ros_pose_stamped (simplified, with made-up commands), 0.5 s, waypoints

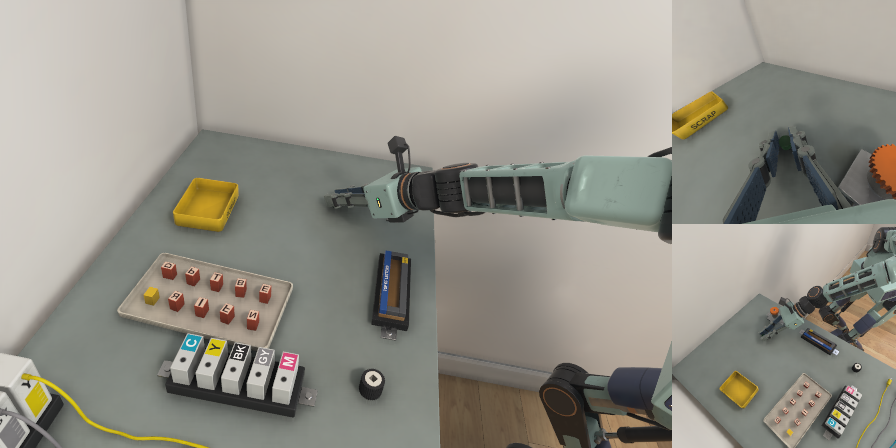R 699 159 825, 83 -5 -55, -5 -100 0, 19. Base. Camera 254 765 1364, 46 -63 -63, -75 -65 10
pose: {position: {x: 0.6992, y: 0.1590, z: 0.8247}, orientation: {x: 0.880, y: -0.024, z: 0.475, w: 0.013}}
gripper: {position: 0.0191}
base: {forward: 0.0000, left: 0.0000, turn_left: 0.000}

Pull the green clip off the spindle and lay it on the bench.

pose: {position: {x: 0.7000, y: 0.1593, z: 0.8247}, orientation: {x: 0.880, y: -0.025, z: 0.473, w: 0.012}}
gripper: {position: 0.0423}
base: {forward: 0.0001, left: 0.0000, turn_left: 0.000}
